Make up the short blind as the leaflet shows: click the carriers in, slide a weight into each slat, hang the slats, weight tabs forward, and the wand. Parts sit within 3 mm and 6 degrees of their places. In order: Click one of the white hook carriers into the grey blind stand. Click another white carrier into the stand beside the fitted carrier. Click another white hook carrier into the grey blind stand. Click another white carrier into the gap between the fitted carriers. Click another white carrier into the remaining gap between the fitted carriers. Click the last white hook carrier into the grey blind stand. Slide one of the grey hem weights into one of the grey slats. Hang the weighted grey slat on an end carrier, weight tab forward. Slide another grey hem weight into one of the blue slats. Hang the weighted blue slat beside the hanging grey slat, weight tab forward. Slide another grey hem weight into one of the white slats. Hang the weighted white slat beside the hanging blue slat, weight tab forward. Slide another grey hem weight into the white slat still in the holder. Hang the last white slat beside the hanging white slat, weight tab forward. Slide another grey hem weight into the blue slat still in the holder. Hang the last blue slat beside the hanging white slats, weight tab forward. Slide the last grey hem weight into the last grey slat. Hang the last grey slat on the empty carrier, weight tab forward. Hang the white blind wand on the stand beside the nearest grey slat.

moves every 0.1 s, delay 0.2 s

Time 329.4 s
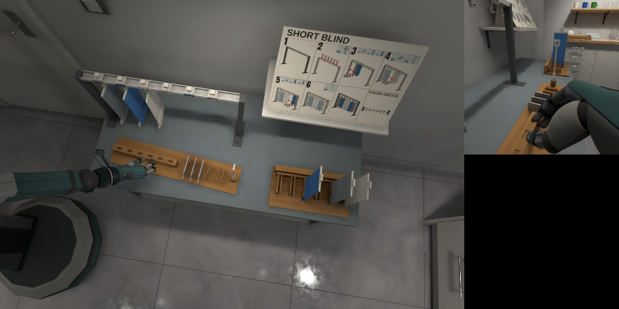C575 R421801320521578559596493474015t515532625i521562625m504562625e326700271

R499510490
R499504495499500501500
hold
hold
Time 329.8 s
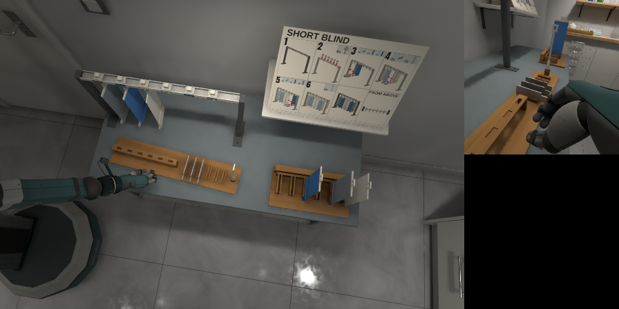C575 R421809313517584552597496476015t515532625i521562625m504562625e328703269

hold
hold
hold
hold
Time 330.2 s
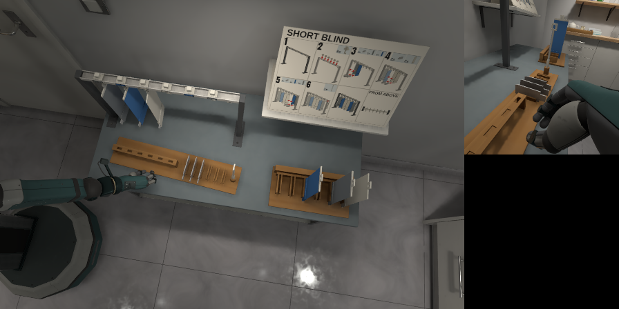C575 R420810312516584552597496476015t515532625i521562625m504562625e328703268

B506500500
B518500500
R502501500 B533500500
B546500500
